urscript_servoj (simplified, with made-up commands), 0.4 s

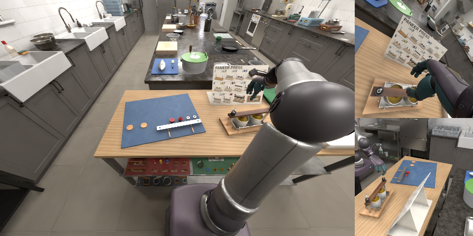R joints 33 19 -1 81 21 46 -33, 561 -261 1103, 1 1 -100, 98 -18 1, 39, tips 15 20 125, 24 74 126, 6 74 126, -10 41 66, -21 39 60. Torso joints 627. Base. Head 0 48. Camera 21 152 1511, 67 0 -74, 0 -100 0
servoj([0.5820, 0.3375, -0.0108, 1.4139, 0.3600, 0.8066, -0.5766])
rq_move(151)
set_thumb([0.015, 0.020, 0.125])
set_index([0.024, 0.074, 0.126])
set_middle([0.006, 0.074, 0.126])
set_ring([-0.010, 0.041, 0.066])
set_little([-0.021, 0.039, 0.060])
set_torso([0.627])
set_base([0.000, 0.000, 0.0000])
set_head([-0.0021, 0.8362])

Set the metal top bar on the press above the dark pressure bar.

servoj([0.4606, 0.2223, 0.0650, 1.6997, 0.3535, 0.6220, -0.5685])
set_thumb([0.015, 0.019, 0.125])
set_index([0.024, 0.075, 0.126])
set_middle([0.006, 0.075, 0.126])
set_little([-0.021, 0.039, 0.059])
